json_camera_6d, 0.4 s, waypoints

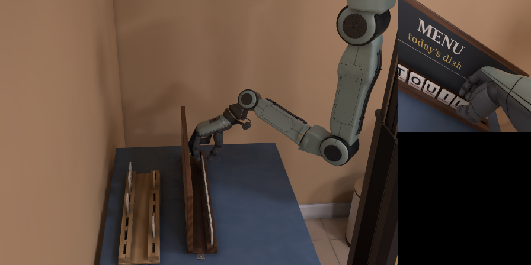R 18 86 1801, -16 90 41, -99 -14 -8, 23, tips 19 35 148, 31 77 150, 8 78 150, -14 49 74. Camera 1060, 0 -86 -50
{"arm": {"position": [0.018, 0.086, 1.801], "rotation": [0.014, 0.415, -0.910, -0.987, -0.140, -0.079], "gripper": 0.023, "thumb": [0.019, 0.035, 0.148], "index": [0.031, 0.077, 0.150], "middle": [0.008, 0.078, 0.150], "ring": [-0.014, 0.049, 0.074]}}

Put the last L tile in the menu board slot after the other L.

{"arm": {"position": [0.024, -0.024, 1.741], "rotation": [-0.163, 0.294, -0.942, -0.955, -0.286, 0.076], "gripper": 0.026, "thumb": [0.019, 0.033, 0.148], "index": [0.031, 0.079, 0.150], "middle": [0.008, 0.079, 0.150], "ring": [-0.014, 0.048, 0.080]}}
